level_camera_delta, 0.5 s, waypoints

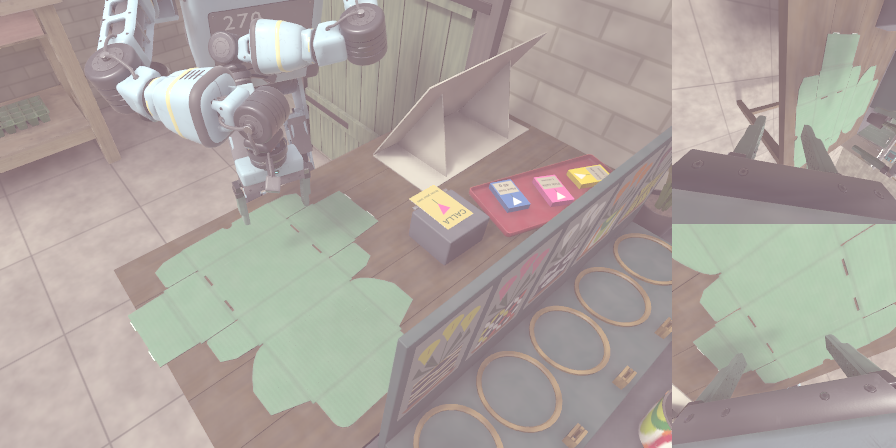R -118 606 615, 0 100 0, -91 0 -42, 110. L -198 632 872, 22 82 -53, 33 -58 -75, 50. Base. Camera 736, 0 73 69, 100 0 0

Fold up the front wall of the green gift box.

R499500500500500500500 L499500500500500500500 B515419557
